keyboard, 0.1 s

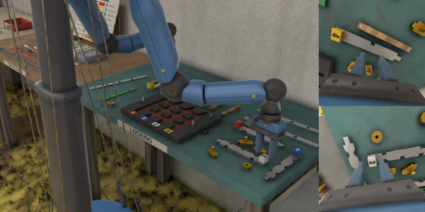R 356 714 1098, 0 100 0, -69 0 73, 38. L 42 713 1784, 0 100 0, 54 0 84, 37. Base. Camera 769, 0 44 90, 100 0 0

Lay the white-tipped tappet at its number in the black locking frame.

R> a1 f10
